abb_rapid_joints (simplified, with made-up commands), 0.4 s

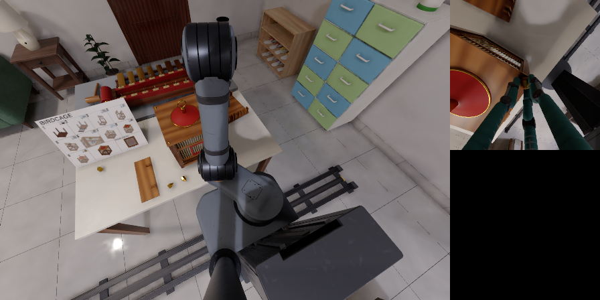R joints -30 51 11 121 -14 56 158, 464 -21 285, 1 0 -100, -24 -97 0, 23. Torso joints 777. Base. Camera 1 142 873, 45 -20 -87, -41 -91 0
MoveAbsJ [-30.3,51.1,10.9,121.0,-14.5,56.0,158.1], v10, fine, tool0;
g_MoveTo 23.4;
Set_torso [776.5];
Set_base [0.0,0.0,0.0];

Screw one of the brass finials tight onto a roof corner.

MoveAbsJ [-26.7,46.2,9.7,122.6,-14.4,55.6,131.6], v50, fine, tool0;
g_MoveTo 38.7;
